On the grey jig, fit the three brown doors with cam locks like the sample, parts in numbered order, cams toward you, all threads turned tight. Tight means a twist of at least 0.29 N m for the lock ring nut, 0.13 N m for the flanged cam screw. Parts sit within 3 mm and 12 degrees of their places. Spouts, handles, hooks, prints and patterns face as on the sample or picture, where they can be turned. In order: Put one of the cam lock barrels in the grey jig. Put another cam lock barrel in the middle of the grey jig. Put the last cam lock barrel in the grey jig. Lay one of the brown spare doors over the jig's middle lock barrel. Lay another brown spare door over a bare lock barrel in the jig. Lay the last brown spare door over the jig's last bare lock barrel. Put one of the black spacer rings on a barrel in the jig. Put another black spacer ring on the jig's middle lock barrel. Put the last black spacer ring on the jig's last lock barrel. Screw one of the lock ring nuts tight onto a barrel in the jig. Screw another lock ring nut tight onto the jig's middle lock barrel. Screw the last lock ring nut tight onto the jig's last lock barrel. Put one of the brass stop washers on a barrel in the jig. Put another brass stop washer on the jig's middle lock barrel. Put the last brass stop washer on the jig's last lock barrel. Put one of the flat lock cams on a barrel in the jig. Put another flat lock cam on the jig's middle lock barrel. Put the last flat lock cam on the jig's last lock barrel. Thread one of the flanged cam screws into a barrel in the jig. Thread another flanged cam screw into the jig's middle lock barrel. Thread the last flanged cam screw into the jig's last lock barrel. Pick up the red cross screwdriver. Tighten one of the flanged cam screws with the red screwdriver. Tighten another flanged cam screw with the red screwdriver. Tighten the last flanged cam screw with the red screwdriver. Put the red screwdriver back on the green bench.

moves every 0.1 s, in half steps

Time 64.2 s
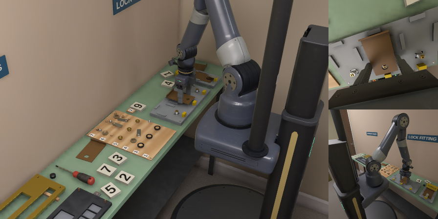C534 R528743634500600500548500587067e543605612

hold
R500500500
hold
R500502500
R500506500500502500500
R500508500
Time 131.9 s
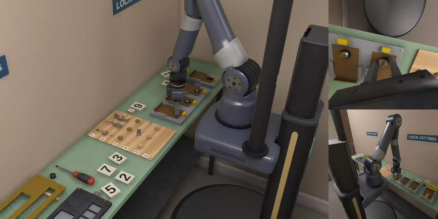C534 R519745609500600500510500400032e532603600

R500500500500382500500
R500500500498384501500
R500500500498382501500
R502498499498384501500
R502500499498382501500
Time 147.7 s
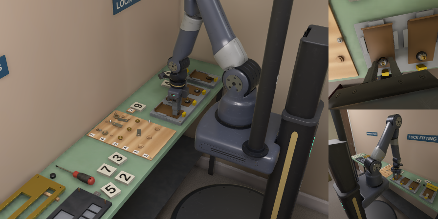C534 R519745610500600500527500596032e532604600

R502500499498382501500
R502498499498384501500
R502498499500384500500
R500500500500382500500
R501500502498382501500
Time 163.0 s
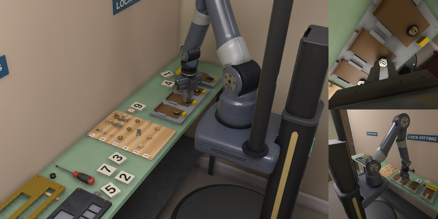C534 R532745632500600499592500539021e544605614

R501502502502606499500
R501502502502606499500
R501502502502606499500
R501502502502606499500
R501502502502604499500
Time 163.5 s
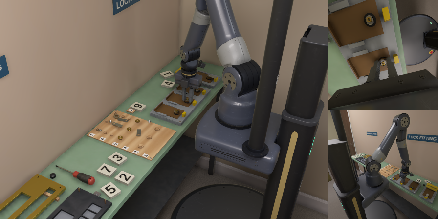C534 R532745632500600500583500445021e544605614

R501502502502604499500
R501502502502604499500
R501502502502604499500
R501502502502606499500
R501502502500606500500
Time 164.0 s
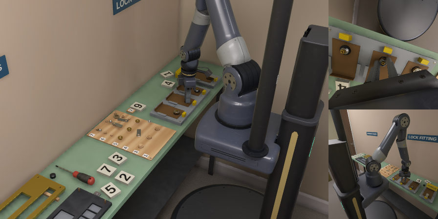C534 R532745632500600500500500400021e544605614

R502502499500604500500
R502502499500598497500
R502502499499560498500
R502502499500522500500
R502502499500504500500
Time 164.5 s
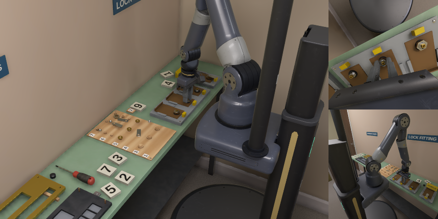C534 R532745632500600500438500421021e544605614

hold
R500500500500500500500
hold
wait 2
R500500500500500500511
hold
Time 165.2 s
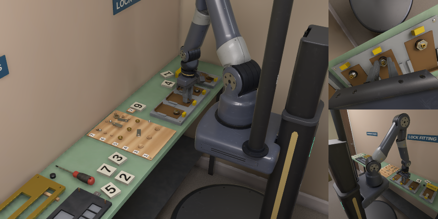C534 R532745632500600501438500422027e544605614

hold
hold
R502498499500496500500
R502498499500460500500
R500498500498414501500
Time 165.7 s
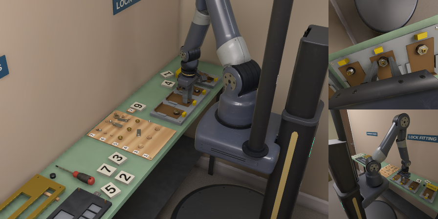C534 R532745632500600500456500410032e544605613

R500498500498390501500
R500500500500384500500
R502500499500384500500
R500500500500384500500
R500500500498386501500
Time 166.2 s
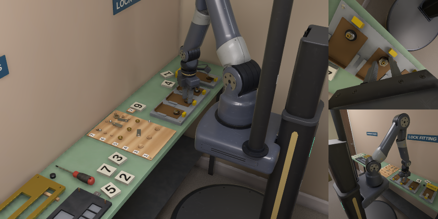C534 R531745632500600500558500419032e544605613

R500500500498382501500
R502498499498384501500
R502498499501384502500
R502500499501382502500
R500500500500386500500
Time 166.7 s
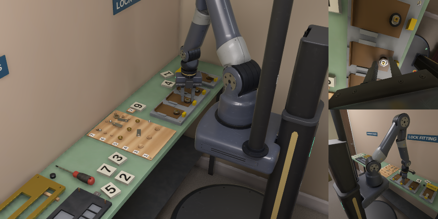C534 R532745632500600500599500515032e544605613

R500500500498384501500
R500500500498384501500
R503500500500384500500
R502498499500384500500
R500498500500382500500
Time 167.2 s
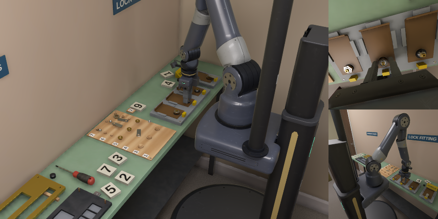C534 R532745632500600500533500595032e544605614

R500500500498384501500
R500500500498384501500
R502500499501382502500
R502500499501382502500
R502500499500384500500
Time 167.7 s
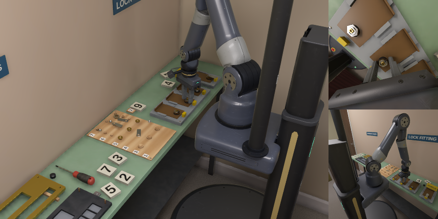C534 R532745632500600500432500573032e544605614

R500500500498386501500
R500500500498384501500
R500500500500420500500
R500498500500470500500
hold
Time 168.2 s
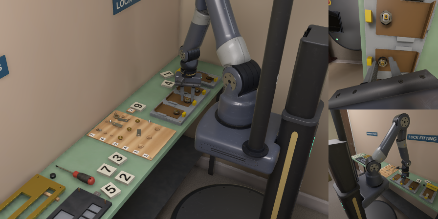C534 R531745633500600500401500514032e544605614

hold
R502500499500500500468
hold
hold
hold
R498500501501504502500
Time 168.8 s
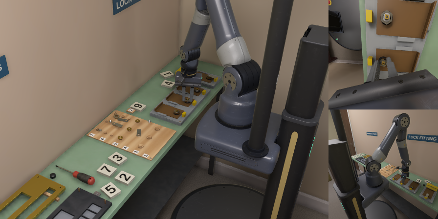C534 R532745632500600500401500514021e544605614

R500500500501536502500
R500502500500578500500
R498502501502602499500
R498502501502608499500
R498502501500608500500
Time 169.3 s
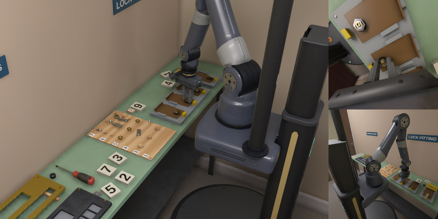C534 R532745632500600500432500573021e544605614

R498502501500608500500
R498502501502608499500
R498502501502608499500
R498502501501608502500
R498502501501608502500
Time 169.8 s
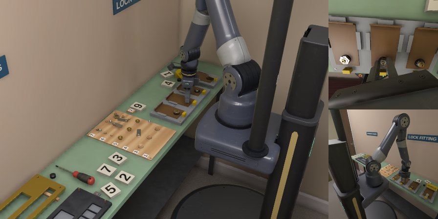C534 R532745632500600500525500597021e544605614

R500502503500610500500
R500502503502606499500
R500502503502608499500
R498502501500606500500
R498502501500610500500
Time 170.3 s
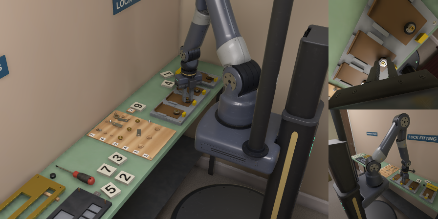C534 R532745632500600500595500531021e544605614

R498502501502608499500
R498502501502608499500
R498502501501608502500
R498502501501608502500
R500502500500610500500
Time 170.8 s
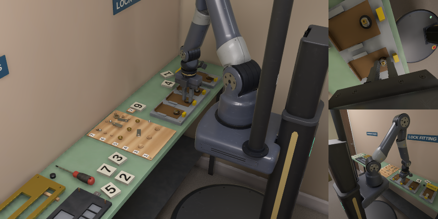C534 R532745632500600500577500436021e544605614

R500502500500608500500
R500502500502610499500
R500502500502610499500
R500502500500610500500
R500502500500608500500
